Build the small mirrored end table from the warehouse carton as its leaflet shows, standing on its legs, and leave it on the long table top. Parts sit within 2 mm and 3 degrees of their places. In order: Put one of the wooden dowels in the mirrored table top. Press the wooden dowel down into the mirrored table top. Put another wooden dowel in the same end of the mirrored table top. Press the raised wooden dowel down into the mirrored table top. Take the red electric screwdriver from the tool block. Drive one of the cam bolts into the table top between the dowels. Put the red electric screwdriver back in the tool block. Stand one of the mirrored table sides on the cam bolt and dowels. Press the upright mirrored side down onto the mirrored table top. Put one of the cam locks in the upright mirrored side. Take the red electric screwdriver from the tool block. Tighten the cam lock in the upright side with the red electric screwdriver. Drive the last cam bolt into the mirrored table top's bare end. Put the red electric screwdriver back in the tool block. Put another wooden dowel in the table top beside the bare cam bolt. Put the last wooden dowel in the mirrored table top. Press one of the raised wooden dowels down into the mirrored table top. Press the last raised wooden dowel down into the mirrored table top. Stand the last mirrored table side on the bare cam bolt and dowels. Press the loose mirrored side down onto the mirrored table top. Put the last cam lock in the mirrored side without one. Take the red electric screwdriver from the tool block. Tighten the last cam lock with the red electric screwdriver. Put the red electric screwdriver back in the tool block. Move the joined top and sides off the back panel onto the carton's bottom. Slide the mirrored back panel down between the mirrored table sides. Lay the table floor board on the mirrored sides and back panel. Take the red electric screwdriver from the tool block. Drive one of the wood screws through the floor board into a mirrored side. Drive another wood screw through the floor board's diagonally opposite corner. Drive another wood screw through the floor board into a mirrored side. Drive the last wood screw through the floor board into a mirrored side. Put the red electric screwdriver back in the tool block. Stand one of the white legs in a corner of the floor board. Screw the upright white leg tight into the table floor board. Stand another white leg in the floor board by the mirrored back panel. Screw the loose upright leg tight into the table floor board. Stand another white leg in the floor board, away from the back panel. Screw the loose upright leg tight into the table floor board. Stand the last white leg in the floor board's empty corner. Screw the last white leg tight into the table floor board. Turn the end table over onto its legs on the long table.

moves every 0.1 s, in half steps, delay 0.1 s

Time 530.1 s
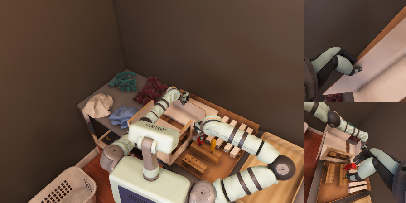C543 R534736436500600500474500597040t513513604i518566606m503566606e598703368 L530792554512598513434517427000t513469604i517458605m504457604e462759476

hold
Lt502484494i500509496m500506497
Lt504475488i499515492m500509495
Lt504474488i499516492
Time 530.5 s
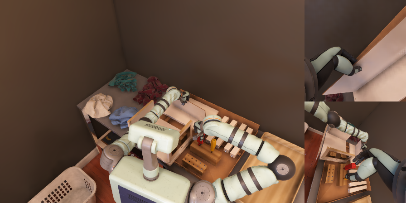C543 R534736436500600500474500597040t513513604i518566606m503566606e598703368 L530792554512598513434517427000t513469604i517458604m503457604e462759476

Lt504474487
hold
hold
hold
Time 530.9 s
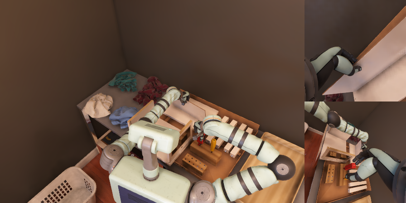C543 R534736436500600500474500597040t513513604i518566606m503566606e598703368 L530792554512598513434518427000t513469604i518458604m501457604e462759476

hold
hold
L496496496m503509495
L496488496
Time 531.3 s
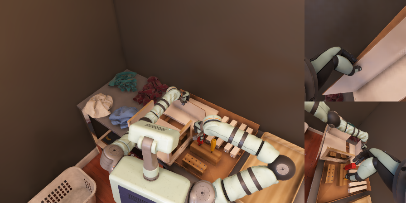C543 R534736436500600500474500597040t513513604i518566606m503566606e598703368 L530792554512598513434517427000t513469604i518458605m501457604e462759476

L494474495500498500500
L489460490t503475488m500510494
L486448484499500502500
L482442478496498503500
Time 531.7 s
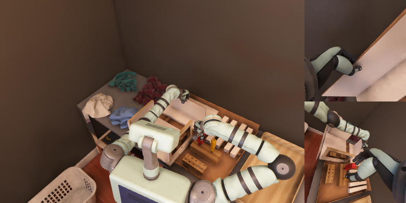C543 R534736436500600500474500597040t513513604i518566606m503566606e598703368 L529786553511599513434517427000t513468603i518458605m505457604e461760476

L479438474494498504500
L478436473494498504500
L475434474496496504500
L471434472496496503500
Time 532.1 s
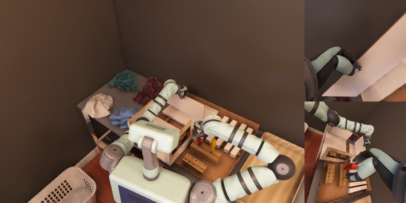C543 R534736436500600500474500597040t513513604i518566606m503566606e598703368 L525773548508599510435513425000t513468603i518458605m505457604e459760477

L466432470499496497500
L458434468504496493500
L449436463508496488500
L444438461512496486500m499511493
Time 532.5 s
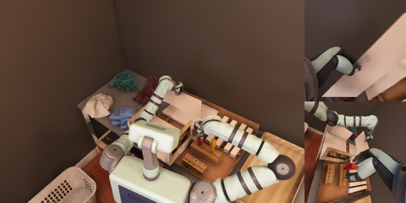C543 R534736436500600500474500597040t513513604i518566606m503566606e598703368 L516758541513598513439518423000t513468603i518458605m505457604e454765478

L442440455512498486500
L442444451511500487500
L443446447510500489500
L444450446506502492500
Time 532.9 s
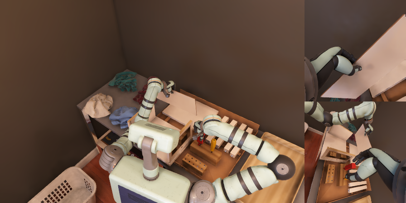C543 R534736436500600500474500597040t513513604i518566606m503566606e598703368 L505747532522595521442530425000t514468604i518458605m506457604e449771477

L446454442505504494500
L447458440506504496500e482504505
L446462438504506500500e472494511
L445466435501506503500e435478523
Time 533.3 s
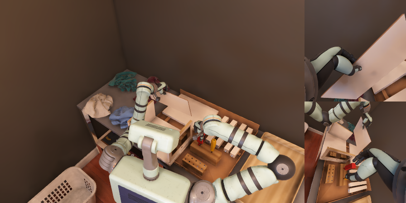C543 R534736436500600500474500597040t513513604i518566606m503566606e598703368 L494738520527593526441537428000t514468604i518458605m506457604e446774477

L446474433496506507500e386454537
L445484430489504513500e358430534
L443496431483502516500e362416521
L442502433479500521500e371406503
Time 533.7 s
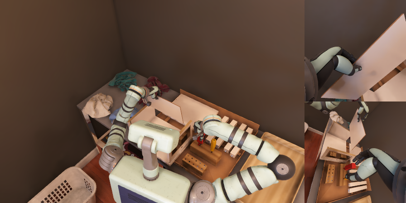C543 R534736436500600500474500597040t513513604i518566606m503566606e598703368 L482734505521595523437531429000t514468604i518458605m506458604e424765484

L446512438475496523500e391406491
L448516443472492524500t503476488m499512492e415416482
L456522454474492521500
L465522463479494514500
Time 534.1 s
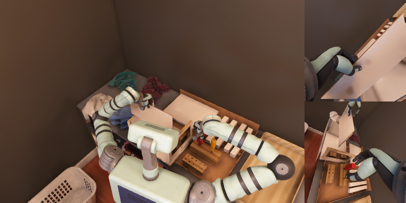C543 R534736436500600500474500597040t513513604i518566606m503566606e598703368 L470738492504600507437508423000t514468604i518458605m504458603e400745482

L474522471488496507500m500510493
L481518479
L489512486
L494506490
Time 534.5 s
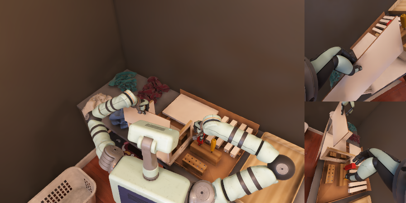C543 R534736436500600500474500597040t513513604i518566606m503566606e598703368 L465744487499600500439500421000t515468604i518457605m505459603e391742478

hold
L500498496
hold
hold
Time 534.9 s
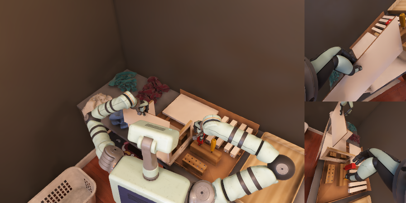C543 R534736436500600500474500597040t513513604i518566606m503566606e598703368 L465745486499600500439499421000t515468604i518457605m505459603e390742478

hold
L499496497500502500500
L498496499501506498500
L498498499500508496500
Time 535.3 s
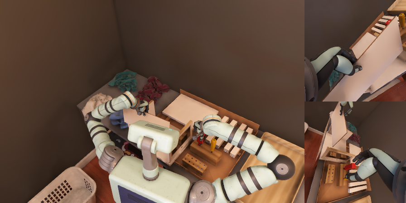C543 R534736436500600500474500597040t513513604i518566606m503566606e598703368 L465745486499600500438499422000t515468604i518457605m505459603e390743478

L498500499501510494500e508536502
L498498499501512494500
L498498499500512496500
L499500497500512496500
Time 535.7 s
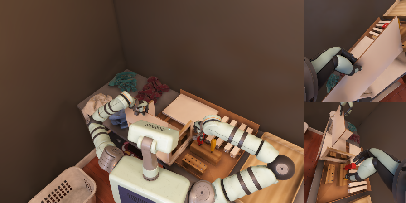C543 R534736436500600500474500597040t513513604i518566606m503566606e598703368 L464745486504600500432503427000t515468604i518457605m505459603e391749478

L499500497501512494500
L498498499500508496500
L498498499499506497500
hold
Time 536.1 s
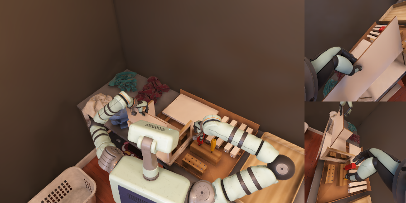C543 R534736436500600500474500597040t513513604i518566606m503566606e598703368 L464746486508600499426505433000t515468604i518457605m505459603e392756477

hold
hold
hold
hold
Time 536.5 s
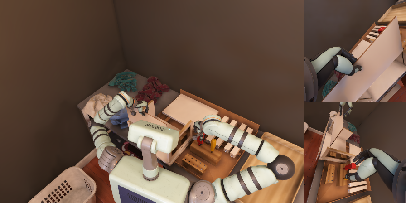C543 R534736436500600500474500597040t513513604i518566606m503566606e598703368 L464746486508600499426505433000t515468604i518457605m505459603e392756477

L499498497501500498500
L501500498
L501500498
L501500498498502499500
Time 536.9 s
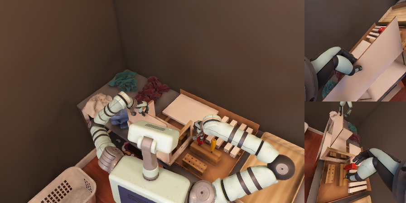C543 R534736436500600500474500597040t513513604i518566606m503566606e598703368 L464747487509600499426506433000t515468604i518457605m505459603e392757477

hold
L501496498500500500500
hold
L499496497
